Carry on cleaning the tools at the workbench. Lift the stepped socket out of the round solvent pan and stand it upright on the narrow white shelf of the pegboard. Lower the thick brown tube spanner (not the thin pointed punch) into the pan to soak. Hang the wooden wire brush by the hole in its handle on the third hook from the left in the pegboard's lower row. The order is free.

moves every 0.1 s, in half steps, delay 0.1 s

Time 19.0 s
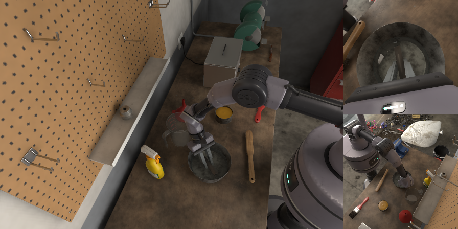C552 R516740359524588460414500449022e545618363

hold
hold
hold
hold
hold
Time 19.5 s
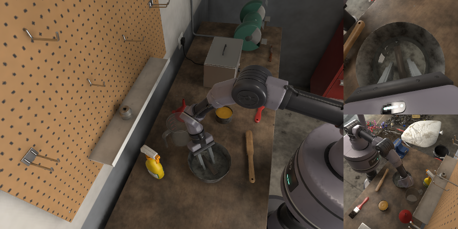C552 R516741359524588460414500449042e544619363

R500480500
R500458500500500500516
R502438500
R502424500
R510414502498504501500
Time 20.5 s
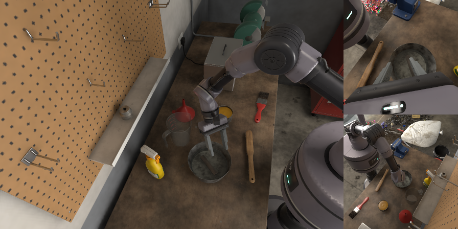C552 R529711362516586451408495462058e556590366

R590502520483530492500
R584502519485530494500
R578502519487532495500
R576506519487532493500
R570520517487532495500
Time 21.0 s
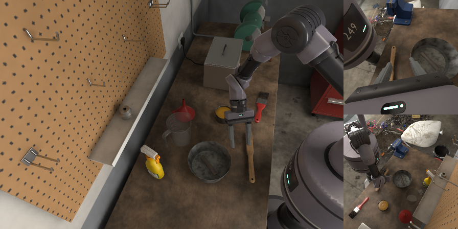C552 R552711367503578437400497492058e571587381

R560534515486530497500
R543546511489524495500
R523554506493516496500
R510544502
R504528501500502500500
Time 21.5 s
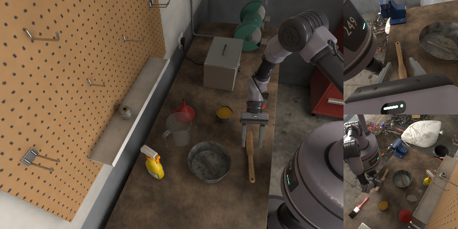C552 R564723370490570430401500515058e583598395

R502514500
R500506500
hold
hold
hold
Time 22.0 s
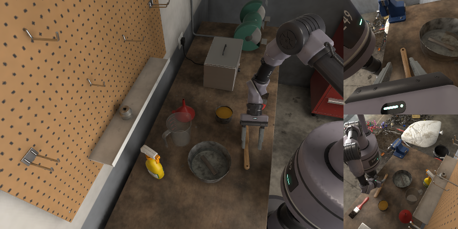C552 R564725370489571430401500515058e583601396

hold
hold
R495502528
R492504556
R491506568
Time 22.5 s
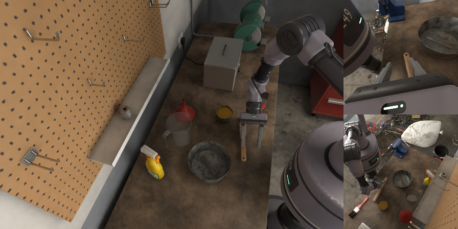C552 R564726374489571430401500515058e583602397

R489508571
R490514567
R491524560502502500500
R493534535
R497540512
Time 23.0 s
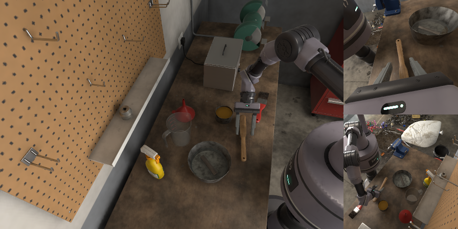C552 R562730392489571430401500515058e586613401

R498538500
R500532500500500500460
R500518502500500500460
R500508500502502500460
hold
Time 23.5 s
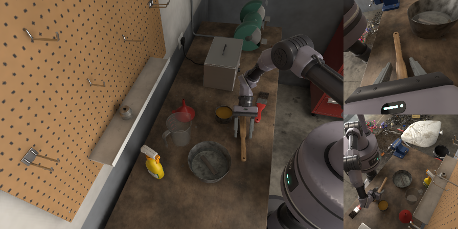C552 R561738393489570430401500516054e586622402

R500500500500500500460
R500500500500500500490
R500500500500500500490
R500500500500500500490
hold
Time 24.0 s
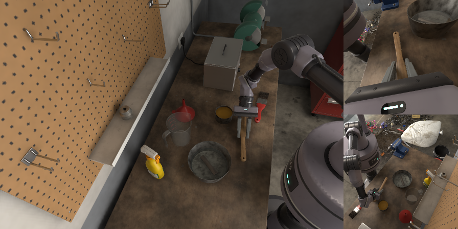C552 R561738393489571430401500516029e586622402

hold
hold
hold
R498474500
R496446501
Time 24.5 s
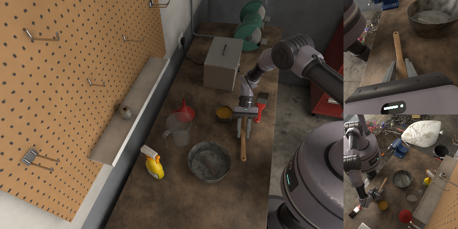C552 R561737392489571430401500516029e586622402

R489426503500510500500
R476412506500522500500
R462410513501528502500
R450414519503534505500
R437416522505536505500
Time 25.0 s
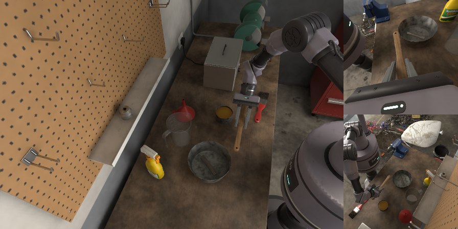C552 R554716395476573436406498533029e588602399

R430418526506536508500
R427418527506534508500
R428416525504534509500
R431412522503536511500
R437408520503536511500
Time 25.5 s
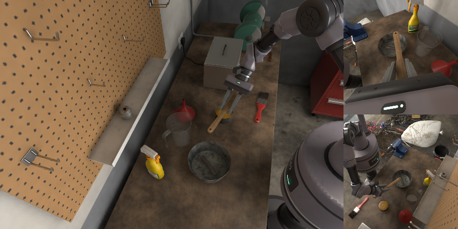C552 R535693402453574452422490562029e589583390

R445402515501536511500
R448400512499536512500
R454398509499534514500
R459396506498534516500
R464394503496534516500
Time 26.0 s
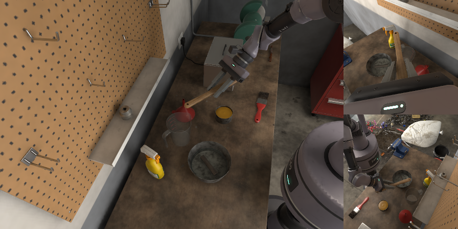C552 R521665406432568473449483584029e593565375

R467394502496532516500
R467394500496530517500
R467394500495530519500
R467392502495528521500
R467394502492526523500
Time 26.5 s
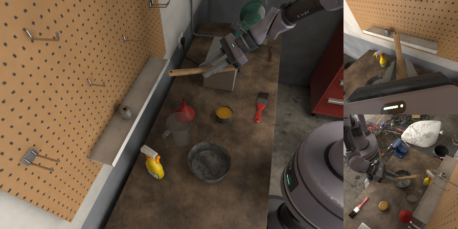C552 R511635406417555494480481596029e601551357

R460402503492524523500
R453414507493520521500
R448442512494512515500
R449472514496506509500
R459492515
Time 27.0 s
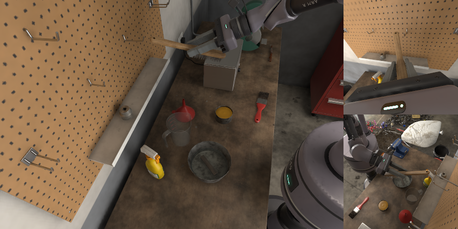C552 R499614408409540506500486599029e603547347

R471500509
R486502505
hold
R500500500
hold
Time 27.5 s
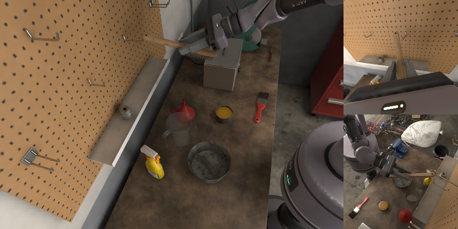C552 R494613410408539507501486599029e600549350

hold
R496500516
R493498529
R492502531
R492506523500500502500
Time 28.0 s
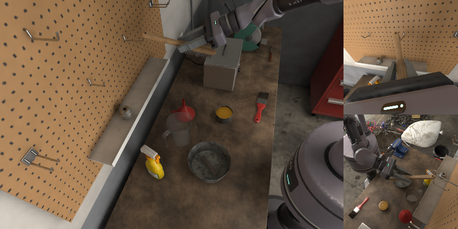C552 R492613414408539506501487599029e598550352

R493508513
R495512505500500500500
R495512503
R496512501
R496512501
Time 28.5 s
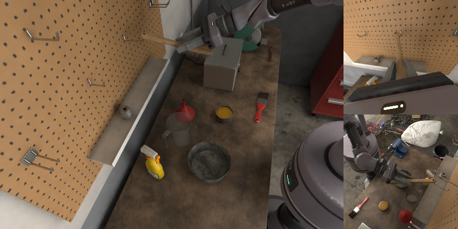C552 R491616417408539506501487599029e596552356

R496512501
R493512502
R494514501500502502500
R492518498501504511500
R489520495502506517500
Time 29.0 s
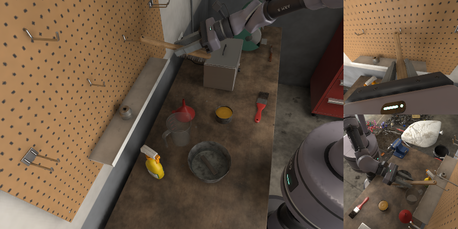C552 R489620417407537507502487599029e594554358

R487522495503508521500
R487522495503508521500
R484522496503508521500
R484520496502508523500
R483520496501508523500
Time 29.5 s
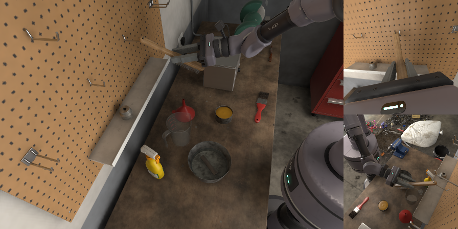C552 R485626416403518514512485598029e589558361

R481520495501506523500
R480518497501506523500
R478516497501506523500
R478516497501506523500
R476514498501506523500
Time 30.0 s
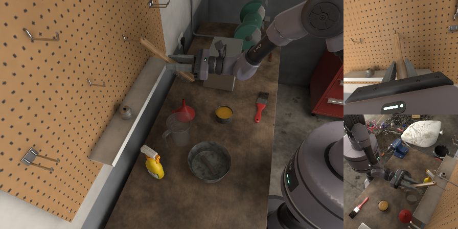C552 R480631415402495521521488597029e579567367

R476514498501506523500
R476512498501506523500
R474512498499504522500
R474510498499504520500
R476508496500504518500
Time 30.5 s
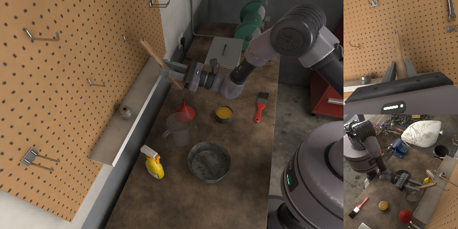C552 R473635414407473526529494596029e566582371

R478508497498504518500
R484504498499502514500
R490502500500502508500
R492502500501502506500
R492502498498500508500
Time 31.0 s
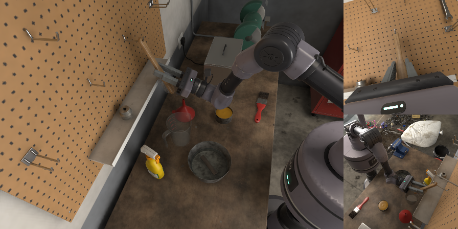C552 R469637414413461529532498595029e559593371

R490502498498500508500
R490502500501500506500
hold
hold
R496502501500500502530
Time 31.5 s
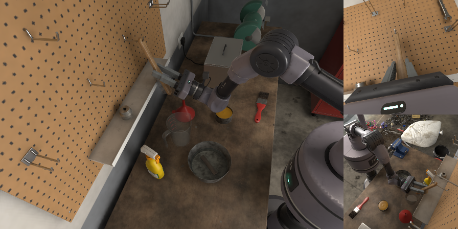C552 R467637414415456529532500595029e556597371

hold
R496502501500500500500
hold
hold
hold
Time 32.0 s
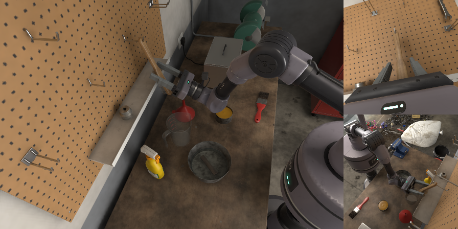C552 R466637414415456529532500595059e556597371

R504502499
R516508494
R532512489
R540512487
R543510486
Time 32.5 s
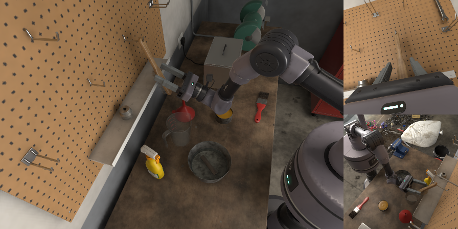C552 R471639412415456529533500595059e556597372

R549504483
R556492481
R559480479
R554476480
R540480487
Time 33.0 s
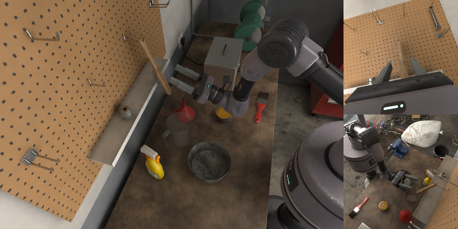C552 R486637407415457530533501594059e561591373

R527486492
R512492495
hold
hold
hold
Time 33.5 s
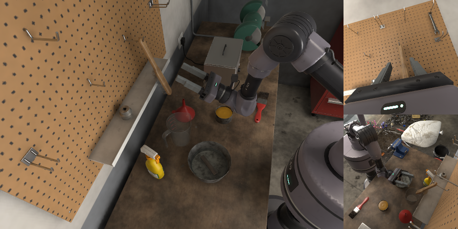C552 R491635405415456529532500595059e563587373

hold
hold
R500500500
hold
hold
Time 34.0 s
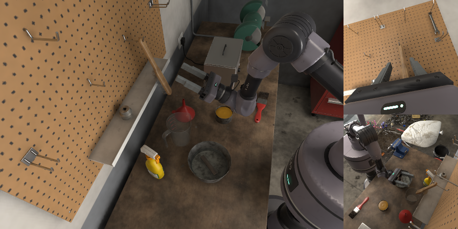C552 R491635405415456529532500595059e563587373

hold
hold
hold
hold
hold
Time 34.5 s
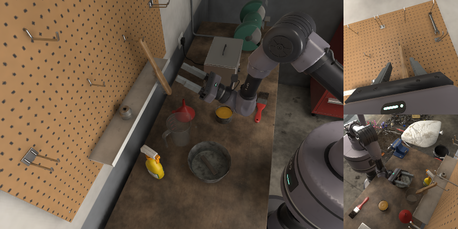C552 R491635405415456529532500595059e563587373

hold
hold
hold
hold
hold
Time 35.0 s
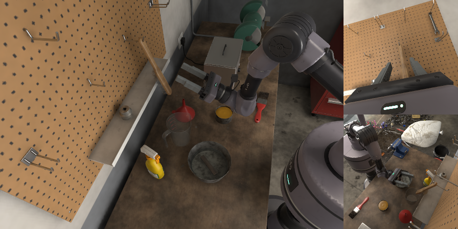C552 R491635405415456529532500595059e563587373

done
